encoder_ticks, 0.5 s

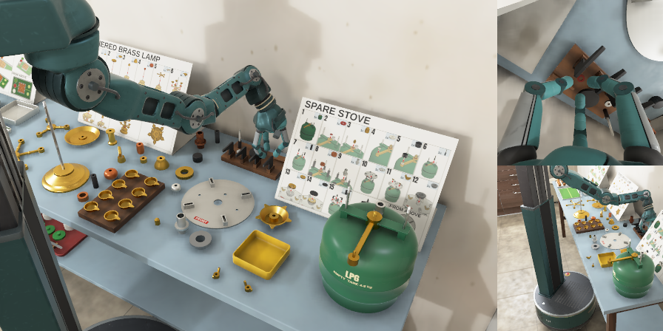R joints -34 47 47 -38 -82 -105, 578 258 70, 0 0 -100, -78 63 0, 27, tips 0 -22 153, 19 11 152, -19 11 152. Torso joints 653. Base. Camera 113 -849 928, 27 75 -61, 94 -34 0
1658,2582,2578,1612,1113,852,27,0,-22,153,19,11,152,-19,11,152,653,0,0,2048

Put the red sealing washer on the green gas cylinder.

1658,2580,2574,1612,1125,851,28,0,-22,153,19,11,152,-19,11,152,653,0,0,2048
